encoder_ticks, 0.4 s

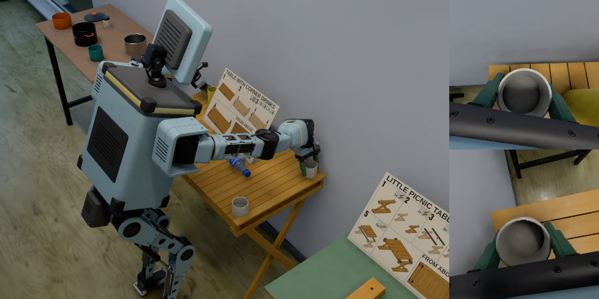R joints 98 16 -90 36 -114 82 -67, 653 -313 770, -2 -34 -94, -100 -1 2, 66. L joints 90 51 -86 49 -74 35 -29, 668 498 768, 55 -16 -82, -26 -96 0, 66. Torso joints 419. Base. Camera -629 -1434 2251, 45 63 -63, 81 -59 -1
3162,2233,1028,2453,747,2984,1290,66,3073,2625,1071,2605,1202,2451,1723,66,419,0,0,2048

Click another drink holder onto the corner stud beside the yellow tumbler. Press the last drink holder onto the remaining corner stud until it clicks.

3164,2238,1028,2462,748,2985,1293,56,3075,2629,1071,2611,1199,2450,1727,56,418,0,0,2048
